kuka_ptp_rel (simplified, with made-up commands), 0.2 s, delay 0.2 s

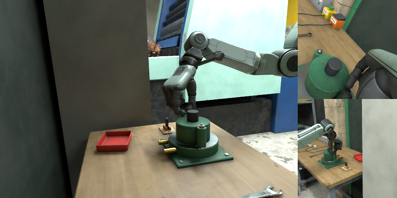R joints 7 25 85 27 -84 -34, 696 35 915, -6 9 -99, 85 53 0, 3, tips 22 40 128, 24 70 131, 8 54 76, -14 52 68. Torso joints 693. Camera 896 643 1110, -14 -97 -21, -99 15 -5

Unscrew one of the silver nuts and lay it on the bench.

PTP_REL {A1 -3.32, A2 -2.09, A3 3.19, A4 -10.89, A5 1.96, A6 16.86}
GRIP(9.5)
SET_thumb({thumb_x 0.0, thumb_y -1.2, thumb_z 0.0})
SET_index({index_x -0.5, index_y 2.3, index_z -0.2})
